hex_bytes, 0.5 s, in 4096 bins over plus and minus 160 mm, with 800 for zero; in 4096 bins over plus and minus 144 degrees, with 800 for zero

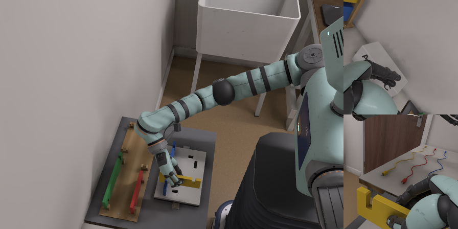R 67 921 503, 59 80 -11, -6 -9 -99, 4, tips 15 34 102, 18 51 103, 4 50 102. L 24 768 228, -48 15 86, 75 -44 49, 81, tips 13 10 103, 18 -89 104, 3 -89 105. Base. Camera 1032, 3 77 64, 100 -4 0

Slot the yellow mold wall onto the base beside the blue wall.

7407DB9127FE8007F7FFF800800800800800800800800800800800800800800800000800800800800800800800800800800800800
